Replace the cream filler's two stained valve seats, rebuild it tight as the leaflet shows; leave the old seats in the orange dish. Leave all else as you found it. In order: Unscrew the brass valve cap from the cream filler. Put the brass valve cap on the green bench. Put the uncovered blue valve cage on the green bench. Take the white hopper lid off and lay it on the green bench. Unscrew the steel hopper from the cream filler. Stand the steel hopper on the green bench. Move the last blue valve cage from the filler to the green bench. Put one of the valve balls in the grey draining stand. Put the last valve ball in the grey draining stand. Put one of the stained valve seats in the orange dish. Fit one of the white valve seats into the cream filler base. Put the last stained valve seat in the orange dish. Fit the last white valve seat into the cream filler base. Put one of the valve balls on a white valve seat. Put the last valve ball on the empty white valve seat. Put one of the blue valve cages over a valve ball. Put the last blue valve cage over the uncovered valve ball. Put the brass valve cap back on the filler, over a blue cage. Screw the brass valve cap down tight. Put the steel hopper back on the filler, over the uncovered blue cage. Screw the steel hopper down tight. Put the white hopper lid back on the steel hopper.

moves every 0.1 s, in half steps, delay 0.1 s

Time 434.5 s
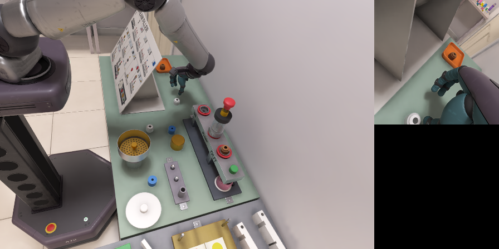C549 R519652430500600500454500589044t515517624i524576626m506576625r490540566l479539559e485538371

hold
hold
hold
hold
R502510498
R505522497
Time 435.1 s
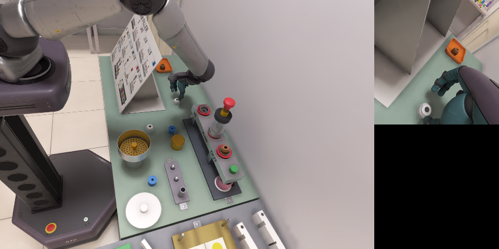C549 R519653427500600500456500590044t515517624i524576626m506576625r490540566l479539559e485538368

R507536497
R504540499
R502542498
R500540500t500506500i500494500m500494500
R498528498t500512500i500488500m500488500
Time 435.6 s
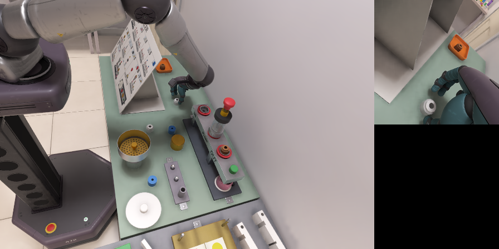C549 R520660426500600500456500590044t515518624i524576626m506576625r490540566l479539559e488544369

R498516500t500512500i500488500m500488500
Rt500511500i500487500m500488500
Rt500506500i500494500m500498500
Rt500503499i500498499m500498499
Rt501512496i499496498m499496497r500501498l500501498
